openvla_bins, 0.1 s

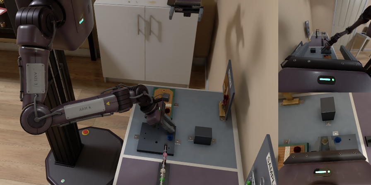R 128 138 1128, 65 63 43, -16 66 -73, 22. L 194 -320 1198, -24 70 -67, -97 -12 23, 110. Camera 893, -2 -74 -67

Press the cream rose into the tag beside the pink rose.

128 127 127 128 128 128 1 128 128 128 128 128 128 255
